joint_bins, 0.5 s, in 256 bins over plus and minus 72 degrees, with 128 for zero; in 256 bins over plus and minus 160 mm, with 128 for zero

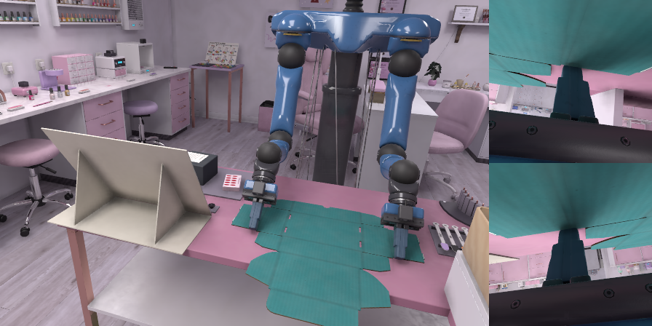R joints -4 26 83 -3 -63 4, 742 -182 19, 72 0 -69, -1 100 0, 0. L joints -2 26 83 -2 -63 3, 745 199 18, 72 1 -70, -1 100 0, 0. Torso joints 550. Base. Camera 1532 1 546, -89 -24 -39, -28 96 4

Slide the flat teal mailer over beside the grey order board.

127 123 145 129 96 128 1 128 123 145 129 95 128 0 128 128 128 128
